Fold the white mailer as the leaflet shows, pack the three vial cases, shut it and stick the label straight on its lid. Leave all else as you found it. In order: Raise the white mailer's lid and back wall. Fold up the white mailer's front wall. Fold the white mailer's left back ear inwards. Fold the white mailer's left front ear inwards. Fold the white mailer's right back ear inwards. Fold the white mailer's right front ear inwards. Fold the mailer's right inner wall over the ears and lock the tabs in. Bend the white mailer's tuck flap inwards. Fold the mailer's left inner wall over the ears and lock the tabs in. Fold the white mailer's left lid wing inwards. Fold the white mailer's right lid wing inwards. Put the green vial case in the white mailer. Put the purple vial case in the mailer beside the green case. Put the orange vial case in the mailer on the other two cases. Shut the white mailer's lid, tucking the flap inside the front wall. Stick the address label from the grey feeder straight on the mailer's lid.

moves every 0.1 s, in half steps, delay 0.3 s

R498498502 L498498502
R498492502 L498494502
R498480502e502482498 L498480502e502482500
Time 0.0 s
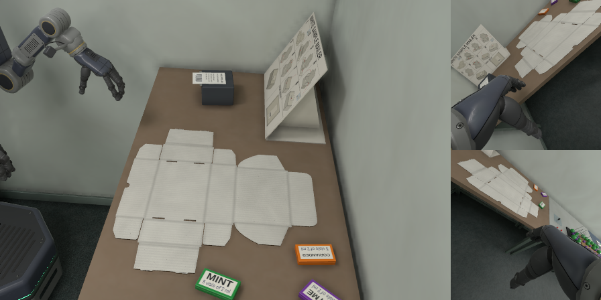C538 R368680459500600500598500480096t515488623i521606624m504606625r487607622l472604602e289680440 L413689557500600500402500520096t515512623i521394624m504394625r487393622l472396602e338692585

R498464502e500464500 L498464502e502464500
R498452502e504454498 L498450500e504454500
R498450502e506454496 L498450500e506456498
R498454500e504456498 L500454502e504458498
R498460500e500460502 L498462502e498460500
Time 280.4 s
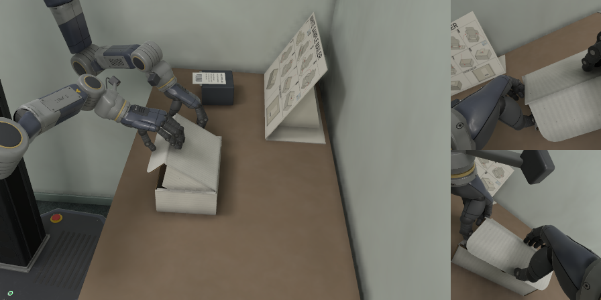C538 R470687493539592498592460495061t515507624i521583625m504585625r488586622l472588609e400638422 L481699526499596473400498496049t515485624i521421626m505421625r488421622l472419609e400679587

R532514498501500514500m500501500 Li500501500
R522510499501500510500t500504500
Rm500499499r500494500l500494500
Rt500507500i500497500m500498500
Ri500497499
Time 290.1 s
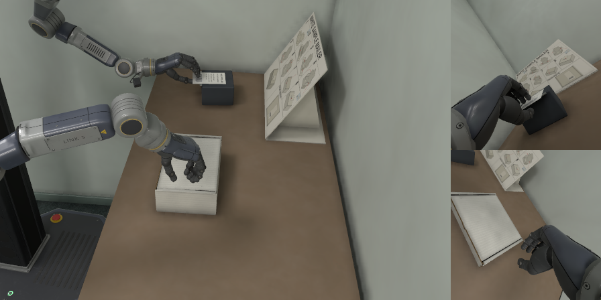C538 R482681458500600500589500545020t515529625i521564625m504564626r488565622l473567609e388643419 L482702609582557505443582497013t515469624i521441626m504441626r488438622l473437609e357663627

Lt500495500m500505500r500505500l500505500
Lt500495500i499500500m501500500r500505500l500505500
Lt500498499i499501499m500501499r500507500l500506500
Lt501493497i499504498m500503498r500507500l500507500
Lt501492497i500506498m500504498
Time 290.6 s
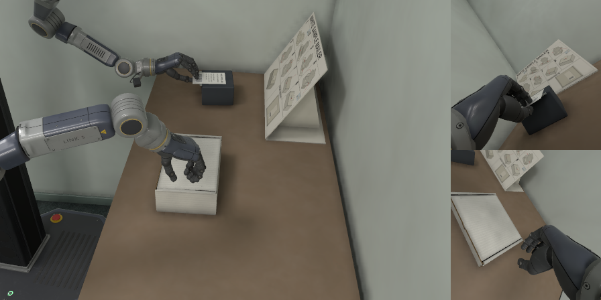C538 R482681458500600500589500545020t515529625i521564625m504564626r488565622l473567609e388643419 L482701609582557505443582497004t515466625i522447626m504446626r488445622l472444609e357663627

Lt501491497r500502499
Lt501492498i500503499r500502499
Lt501492498i500503499r501503499
Lt501491498i499504499
Lt501490497i499505498m500503499r501503499
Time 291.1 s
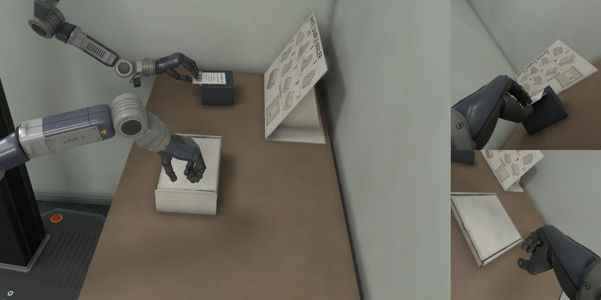C538 R482681458500600500589500545020t515529625i521564625m504564626r488565622l473567609e388643419 L482701609582557505443582497002t515464624i521448625m504447625r487450622l472451609e357663627

Lt501489496i499506498m500504499
L500494500t501488496i500507498r501504498
L502484502t501487495
L504474502t501487496i500508497m500504498
L506466502
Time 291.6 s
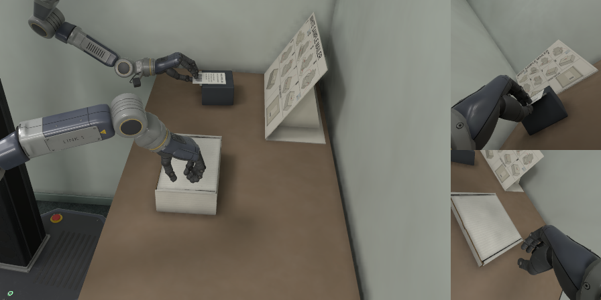C538 R482681458500600500589500545020t515529625i521564625m504564626r488565622l473567609e388643419 L482701609582557505443582498000t515463624i520448625m504447625r487450622l472451609e357663627

L506456500498500496500
L506446500500500492500
L500436500499500488500e494494502
L494430500501500484500e493490510
L490424501501500480500e491488509
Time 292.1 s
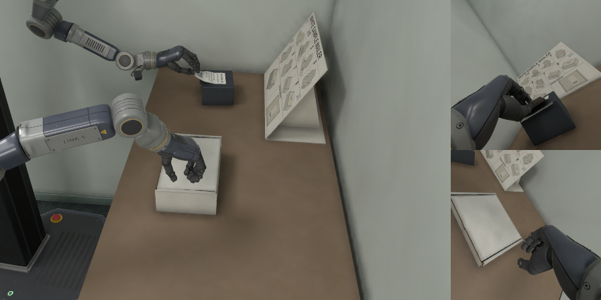C538 R482681458500600500589501545020t515529625i521564625m504564626r488565622l473567609e388643419 L484691609583555505445583497000t515460623i522449625m504448625r488454621l472451609e355663625

L486418501501500478500e486488505
L488438501501500484500e490490505
L494472500e498498502
L498494500e502502500
Le502502500
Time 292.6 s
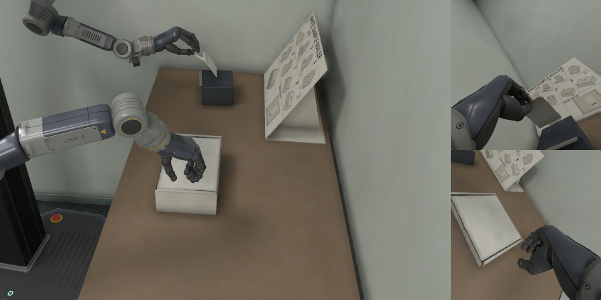C538 R482681458500600500589500545020t515529625i521564625m504564626r488565622l473567609e388643419 L482672609591542505458591498000t515460623i522449625m504448625r488454621l472451609e352660627

hold
Lt500491497i499508497r499499500
hold
L496500474
L496502434
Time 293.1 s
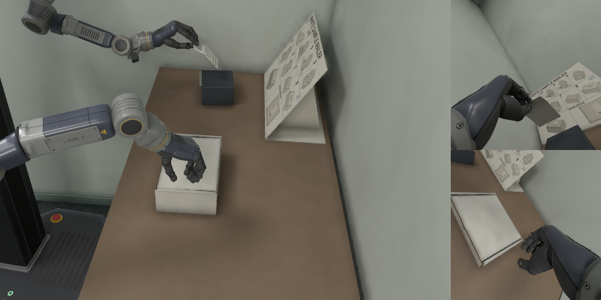C538 R482681458500600500589501545020t515529625i521564625m504564626r488565622l473567609e388643419 L482670609591541505459591498000t515460623i522449625m504448625r488454621l472451609e352660627

L494500408500502498500e507534453
L494500402e511530457
L494502402500502500500e513530457
L496502404500502500500e518530461
R498498502 L496502404500504500500
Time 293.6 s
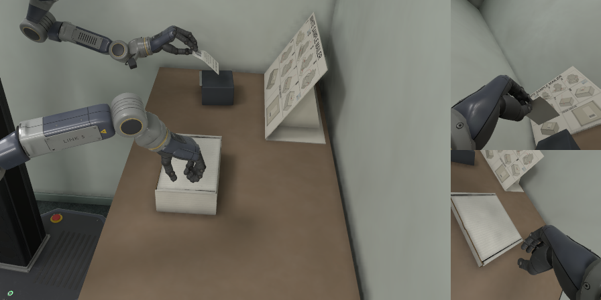C538 R482681458500600500589500545020t515529625i521564625m504564626r488565622l473567609e388643419 L482671591592540504460592498000t515460624i522450625m504448625r487453621l472451609e352667618

L494502406
L494502406500502498500
L494502404
L494502402500504500500
L494502404
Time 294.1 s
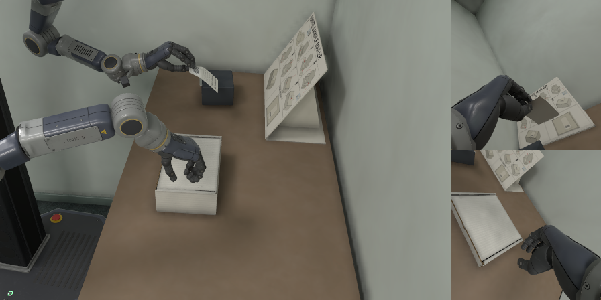C538 R482681458500600500589501545020t515529625i521564625m504564626r488565622l473567609e388643419 L481671567592540503460592499000t515460624i522450625m504448625r487453621l472451609e359674608

L494502406498502498500i498509496
L494502404498504498500
L494502404
L496502406500502500500
L494500406500502500500
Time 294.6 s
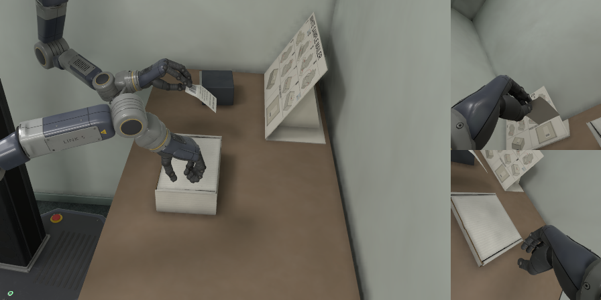C538 R482681458500600500589500545020t515529625i521564625m504564626r488565622l473567609e388643419 L480672540592538501462592499000t515460624i521450625m504448625r487453621l472451609e371680597

L494500404
L494502404500504500500
L494502406e538494432
L494502406500502498500
L494502404
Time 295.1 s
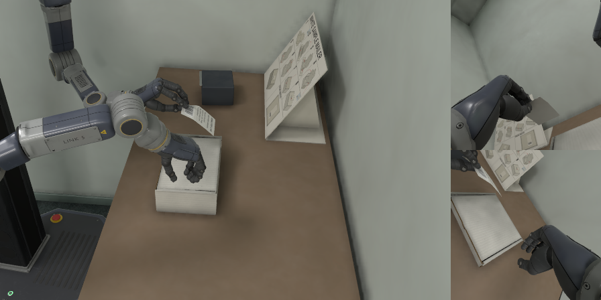C538 R482681457500600500589500545020t515529625i521564625m504564626r488565622l473567609e388643419 L479673513592538499462592500000t514460624i520450625m504448625r487453621l472451609e385682581

L496500432500502500500
L496498472
hold
hold
hold
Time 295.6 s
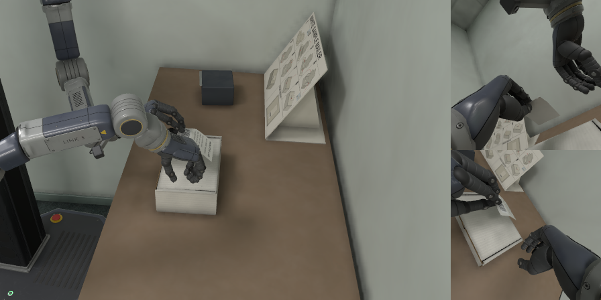C538 R482681457500600500589500545020t515529625i521564625m504564626r488565622l473567609e388643419 L478673490593537498463593501000t514460624i520450625m504448625r487453621l472451609e392679565

hold
hold
hold
L498498504
hold
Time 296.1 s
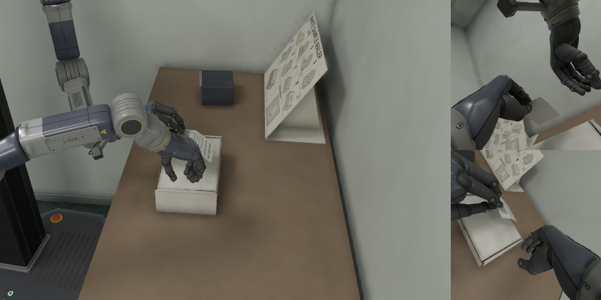C538 R482681457500600500589500545020t515529625i521564625m504564626r488565622l473567609e388643419 L478673490593538497462593501000t514460624i520450625m504448625r487453621l472451609e392679566

hold
hold
L494528504494498500500
L490556505490496501500
L492556502
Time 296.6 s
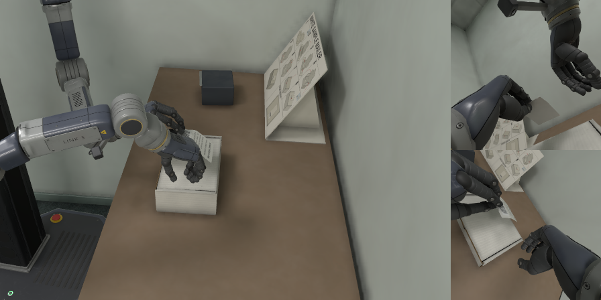C538 R482681457500600500589500545020t515529625i521564625m504564626r488565622l473567609e388643419 L478673490593538497462593501000t514460624i520450625m504448625r487453621l472451609e392679566

L496540502
L494530504
R501500510500498500500 L490526503
R513506541500488500500e531494508 L488524503
R527514577498476502500e559490520 L488524503
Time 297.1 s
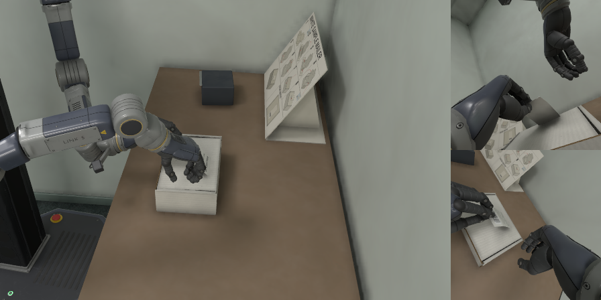C538 R482681457500600500589500545020t515529625i521564625m504564626r488565622l473567609e388643419 L477686491593538497462593496000t514460624i520450625m504448625r487453621l472451609e392678564

R534518592496472504500e574490532 L488526503
R536520596496472504500e575492540 L488524503
R534520594498472502500e571492546 Lt501492497i500509496m501503499
R529520588498474502500e565494548 L496502502
R520530563498480500500e545502541
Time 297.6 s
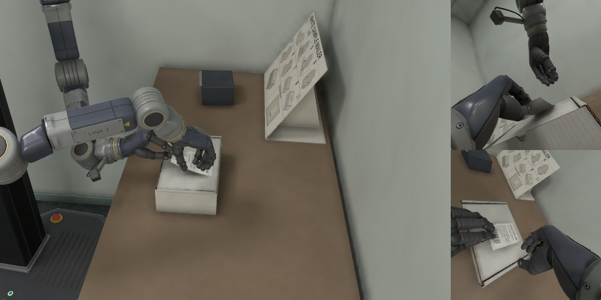C538 R490686479497600498576504564020t515529625i521564625m504564626r488565622l473567609e402641426 L474694491593538497462593496000t514460624i520450625m504448625r487453621l472451609e392678563

R510542535498488500500
R501548514
R496544504
R496526500
hold
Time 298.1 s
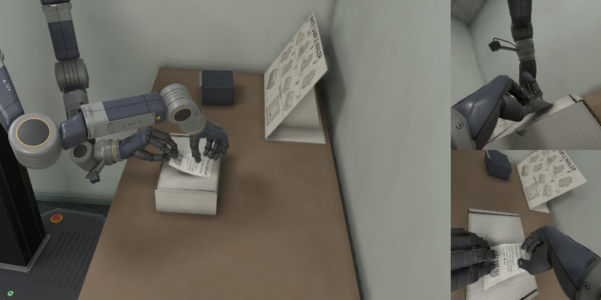C538 R494695490496600496567506574020t515529625i521564625m504564626r488565622l473567609e412643435 L474694491593538497462592496000t515461624i522451625m504448626r487453621l472451609e392678563

Ri500501500
hold
R498502502
R498504502
R496506500500500500500i500502501m499502501
R496508500
Ri500503501
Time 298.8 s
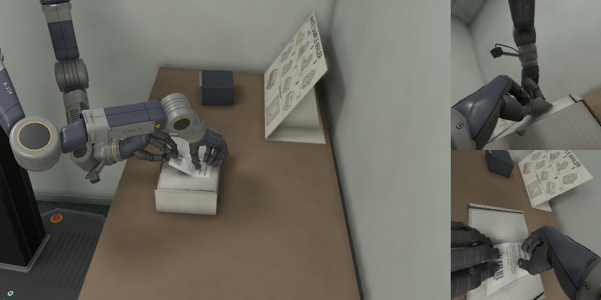C538 R494699490497600496567505574019t515529625i521563625m504563625r488565622l473567609e412644436 L474694491593538497462592496000t515461624i522451625m504448625r487453621l472451609e392678563

R496510500m500503501
Ri500504501
hold
Ri500505501m500504501
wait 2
Ri500505502 Lt501495499i499504498m500502499
Rm500504502 Lt501500500i500501500m500501500
Ri500506502 Lt500502500i500498500m500498500r500498500l500498500
Lt500503500i500497500m500497500r500497500l500497500
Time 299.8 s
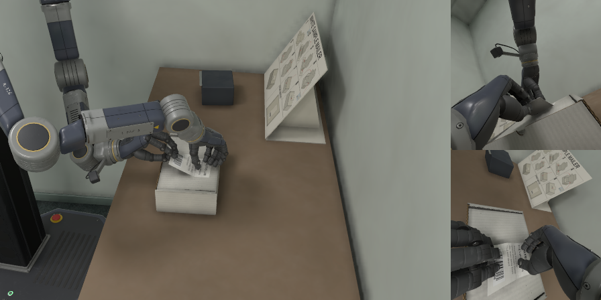C538 R494699490497600497567504574019t515529625i521563625m504564625r488565622l473567609e411645436 L474693491593538497462592496000t515461624i521451625m504448625r487453621l472451609e392678563

Lt500504500i500495500m500495500r500495500l499495500
Ri500507501 Lt500507500i500490500m500491500r500492500l499488501
Lt500508500i500491500m500492500r500488501l500489500
Lt501508501
Lt501506501i500497501r500493501l501495499
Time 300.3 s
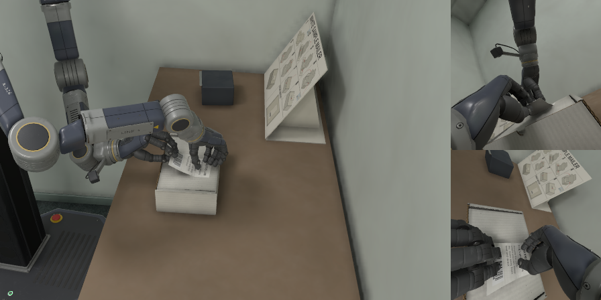C538 R494698490497600497567504574020t515529625i521563625m504565625r488565622l473567609e411645436 L473693491593538497462593496007t514466624i521445625m504443625r487448621l471445609e392678563

Ri501507502 Lt501504500i500498501
hold
Lt501500500
Rm500502502
Ri500508501 Lt502498500
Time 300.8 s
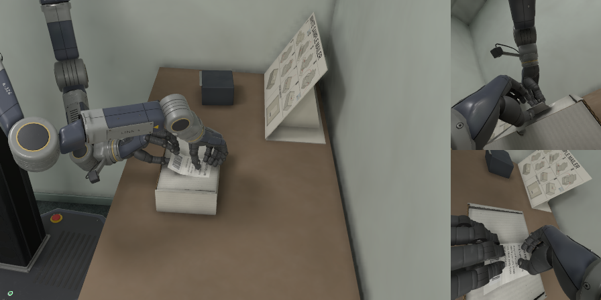C538 R494698490497600497567504574020t515529625i521564625m504565625r488565622l473567609e411645436 L474693491593538497462593496022t514475624i521438626m504438626r487437622l472436609e392678563

hold
Lt502498500
L494498502t501498500
L488494503t501498500
Ri501505502 L482492501t501498500
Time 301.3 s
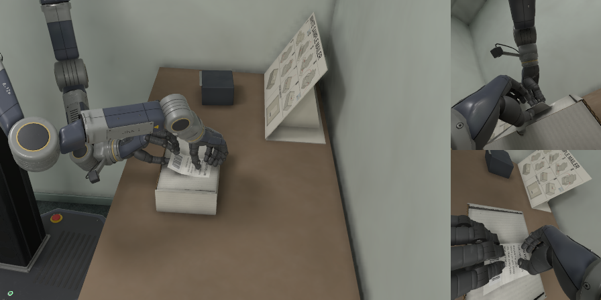C538 R494698490497600497567504574021t515529625i521566625m504564625r488565622l473567609e411645436 L474693491593538497462592496021t515473624i521438626m504438626r487437622l472435609e392678563

R496510500 L476492501t500497500
L468490500
Rm500505502 L464490502t500497500
Ri500506501 L458492505t499497500
R500512500 L448490507
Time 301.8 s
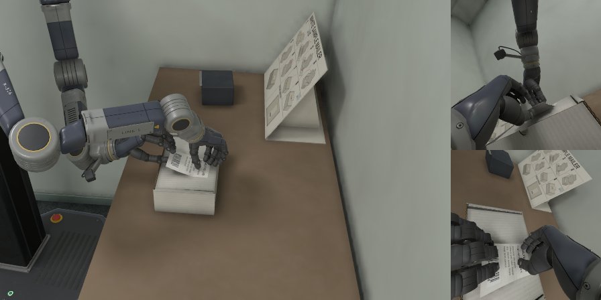C538 R494698491497600497567504574020t515529625i522564626m504564626r488565622l473567609e411645436 L469692491593538497462593496019t516471625i521438626m504438626r487437622l472435609e390679565

R498514500 L456484531
Ri499506501 L472480562
R498514500 L485476581
Ri499505501m500505501 L493474589
L495474590
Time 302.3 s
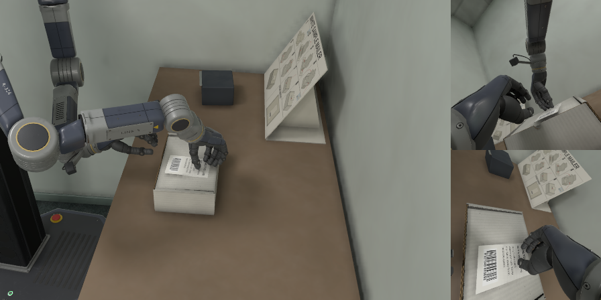C538 R494698490497600497567504574020t515529625i521565626m504564625r488565622l473567609e411645436 L458688498592538497462592496016t515468625i521438626m504438626r487437622l472435609e385681575

L495474590
Rm499504502 L493474589
L493474589
L493474589
L493474587
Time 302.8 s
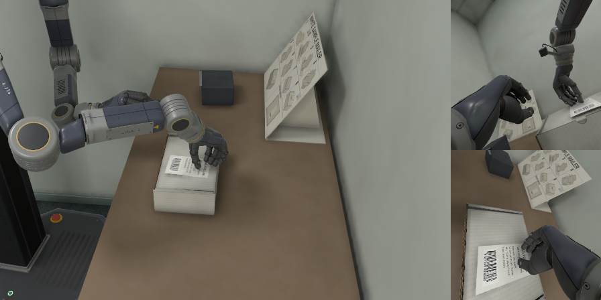C538 R494698491497600497567504574021t515529625i520565625m504565625r488565622l473567609e411645436 L455680525592538497462592496016t515468625i521438626m504438626r487437622l472435609e377680598

Ri501505502 L496482558
L499494522
hold
hold
hold
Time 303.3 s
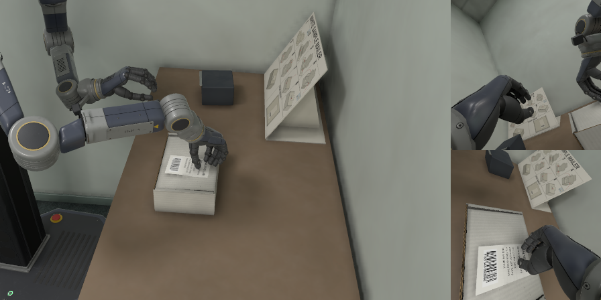C538 R494698491497600497567504574020t515529625i521564626m504565625r488565622l473567609e411645436 L454676540593538497462592496016t515468625i521438626m504438626r487437622l472435609e369674614

hold
Rm500503502
Ri501506501 L500502500
Rm500503501
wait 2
R496506498i500506501
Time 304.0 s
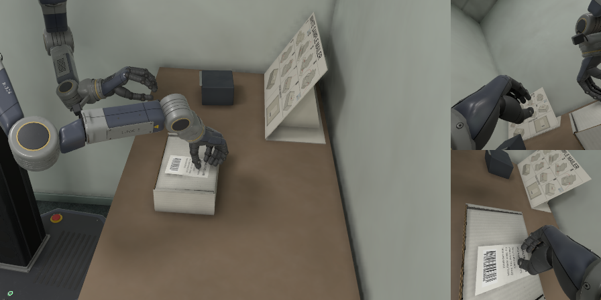C538 R494698491497600497567504574020t515529625i521564626m504565626r488565622l473567609e411645436 L454676539593538497462592496016t515468625i521438626m504438626r487437622l472435609e369675613

R492498498m500502502
R474494500m500501501
R456492503i500502500
R452498503i500496499
R460506502i500495499m500498499
R478514501
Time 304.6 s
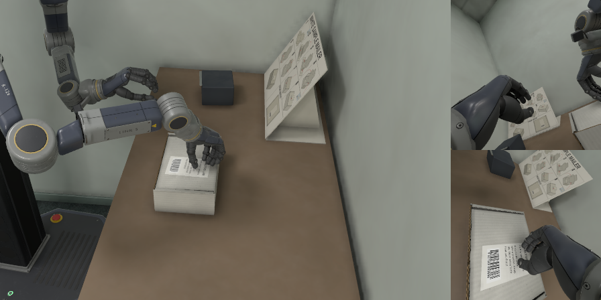C538 R489698491496600496567505574024t515529625i521570626m504567627r488565622l473567609e408646434 L455676539592538497462592496016t515468625i521438626m504438626r487437622l472435609e369675613

R494516502m500498499
R498514500i500499500
R496514498 L500500500
hold
R496512498
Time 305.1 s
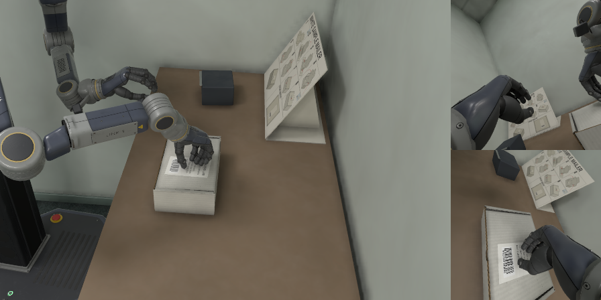C538 R485699491497600497568504574019t515529625i521563625m504563625r488565622l473567609e404648433 L454676539593538497462592496016t515468625i521438626m504438626r487437622l472435609e369674613

R496504498i500501501
R492496498m500502501e504490494
R474492500i500501501
R456490503
R452496503m500499500
R462506502i500499499
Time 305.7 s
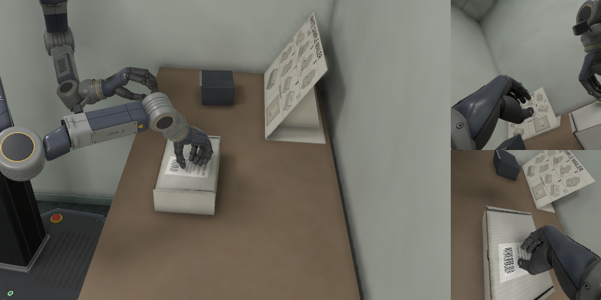C538 R482698491496600496567505574021t515529625i521565626m504565626r488565622l473567609e403648431 L455676539593538497462592496016t515468625i521438626m504438626r487437622l472435609e369675613

R478516503
R494516500
R498512500m500501500
hold
Ri500502501
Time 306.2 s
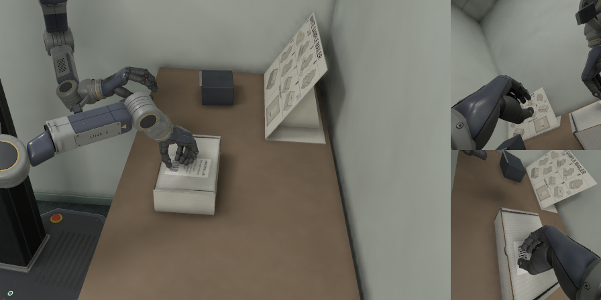C538 R475699492497600496568505574019t515529625i521563625m504563625r488565622l473567609e397651429 L454676539593538497462592496016t515468625i521438626m504438626r487437622l472435609e369675613

Rm500503501
Ri500503501
Rm500503501
hold
Ri500504501m500503501
R496506498t500496499i500508501m500507501r500504500l500503500
R494476492498502502500t500488500i500518501m500515501r500510500l500512500
R489446483500504500500t500481500i500528500m500523501r500517500l499519500e495478478
R476442461504508496500i500518499r500515500l500516500e464484468
R460460438506510494500i500505499m500508499r500510500e430502468
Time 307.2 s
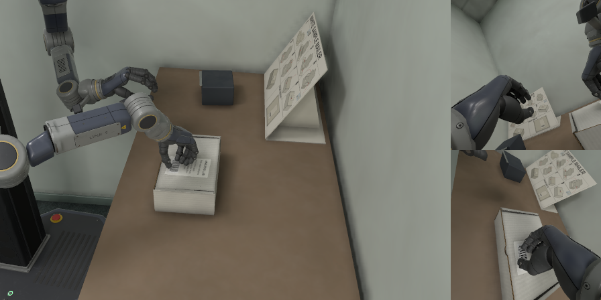C538 R474696490496600497568505573037t515522625i521575626m504574626r488571622l472575610e396650429 L455676539593538497462592496016t515468625i521438626m504438626r487437622l472435609e369675613

R452472429506512494500i500497500m500500499e414510473
R453476427506514494500e413510479
R455476427506514494500e413508487
R456476429506512494500i500499500e413508493
R456476429506512494500e416506499
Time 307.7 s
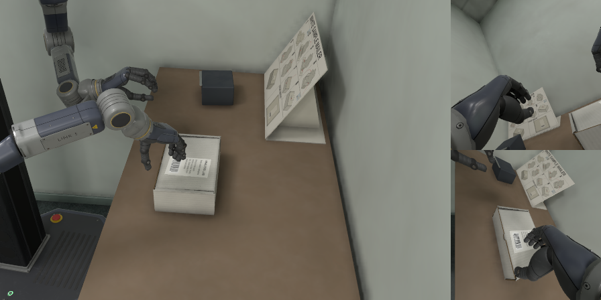C538 R464686473503600502576497565060t515510625i521585625m504585625r488584622l472587609e378650421 L454676539593538497462592496016t515468625i521438626m504438626r487437622l472435609e369675613

R456476429506514494500e420506505
R454476429506514494500e425504511
R456478435506512494500e433502512
R474486460502508496500
hold
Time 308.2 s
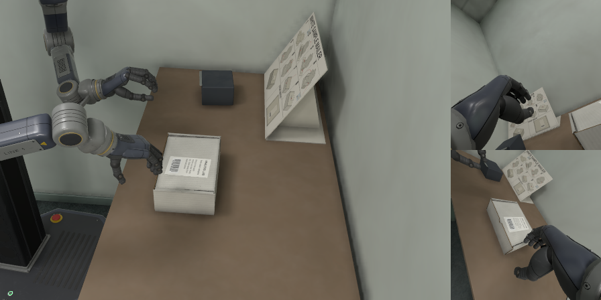C538 R453680455510599506583488555060t515509625i521584625m504585625r488584622l472587609e355652422 L455676539593538497462592496016t515468625i521438626m504438626r487437622l472435609e369675613

hold
hold
hold
hold
hold
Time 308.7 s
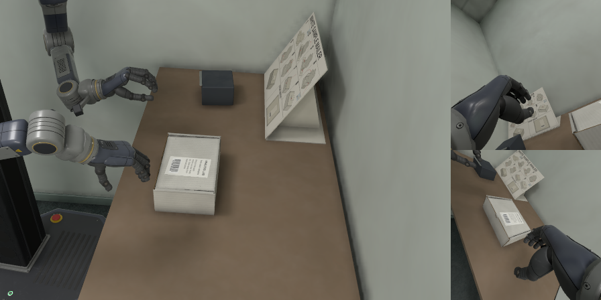C538 R450678450512599507584486552060t515509625i521584625m504585625r488584622l472587609e350652423 L455676539593538497462592496016t515468625i521438626m504438626r487437622l472435609e369675613

R496498502
hold
hold
Lt500504500i500497500m500497500r500497500l500497500
Lt500512500i500488500m500488500r500490500l500488500
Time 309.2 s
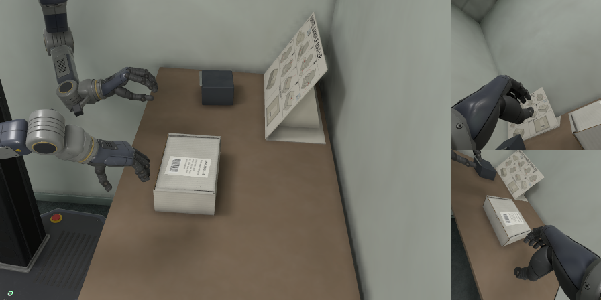C538 R450678449512599507584487552060t515509625i521584625m504585625r488584622l472587609e350652423 L455676539593538497462592496016t515468625i521438626m504438626r487437622l472435609e369675613

Lt500520500i500481500m500485500r500486500l500481501
Lt500519500i500482500m500482500r500482500l500483500
Ll501490500
Ll501496499
Ll500498500
Lr500499500
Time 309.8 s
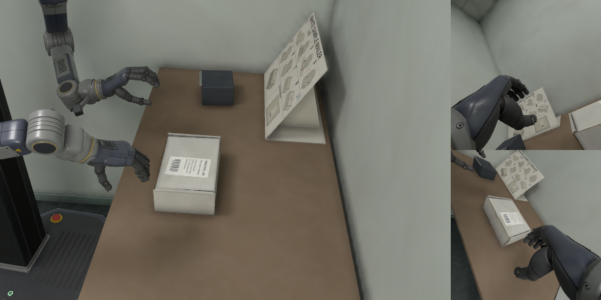C538 R450678450512599507584486552060t515509625i521584625m504585625r488584622l472587609e350652423 L455676539593538497462592496057t515489625i521417626m504418626r487418622l472415609e369675613

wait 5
L496498502
hold
hold
hold
hold
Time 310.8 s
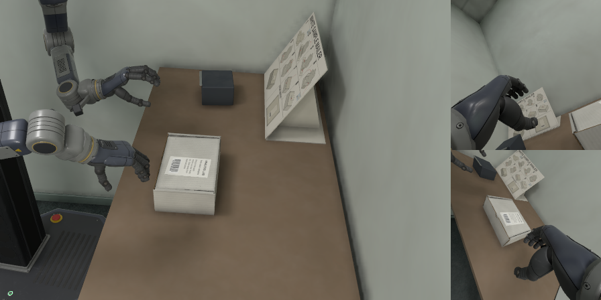C538 R450678450512599507584486552060t515509625i521584625m504585625r488584622l472587609e350652423 L454676539593538497462592496061t515491625i522416626m504416626r487415622l472413609e369675613

hold
hold
hold
hold
hold
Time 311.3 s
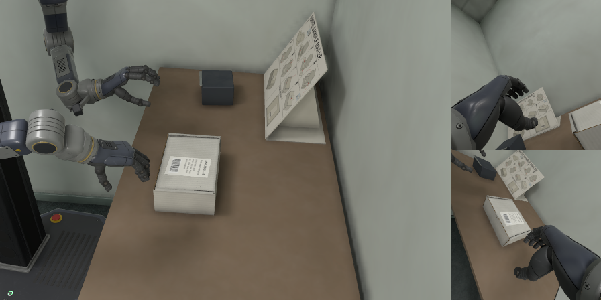C538 R450678450512599507584486552060t515509625i521584625m504585625r488584622l472587609e350652423 L454676539593538497462592496061t515491625i522416626m504416626r487415622l472413609e369675613

hold
hold
hold
hold
hold
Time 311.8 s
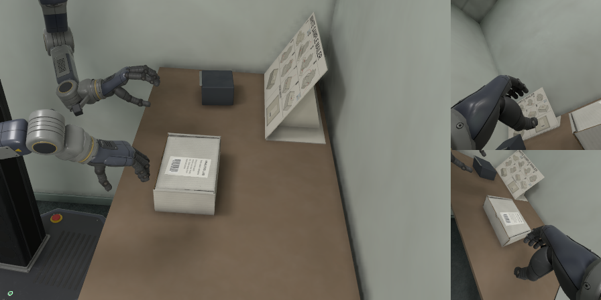C538 R450678450512599507584486552060t515509625i521584625m504585625r488584622l472587609e350652423 L454676539593538497462592496061t515491625i522416626m504416626r487415622l472413609e369675613

done
